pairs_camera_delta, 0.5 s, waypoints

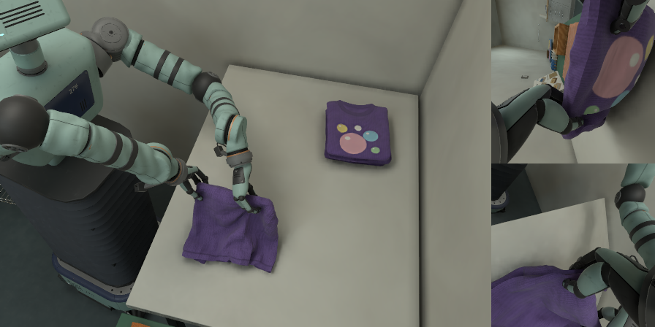R -113 82 1076, 43 78 46, 24 -59 77, 5, tips 14 33 103, 18 49 104, 3 52 104. L 25 106 1050, 53 65 54, 25 -74 63, 4, tips 12 -31 104, 18 -48 106, 4 -48 105. Base. Camera 1018, 0 -62 -79

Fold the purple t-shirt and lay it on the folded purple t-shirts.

R: position x=+2 y=-3 z=+9 rotation rx=-0.8 ry=-0.1 rz=+0.2 grip=-5 thumb thumb_x=+0 thumb_y=+10 thumb_z=-4 index index_x=-1 index_y=-7 index_z=-2 middle middle_x=+0 middle_y=-2 middle_z=-1 | L: position x=+2 y=-2 z=+8 rotation rx=-0.5 ry=-0.5 rz=+0.4 grip=-4 thumb thumb_x=+2 thumb_y=-14 thumb_z=-5 index index_x=-1 index_y=+12 index_z=-5 middle middle_x=+0 middle_y=+6 middle_z=-3
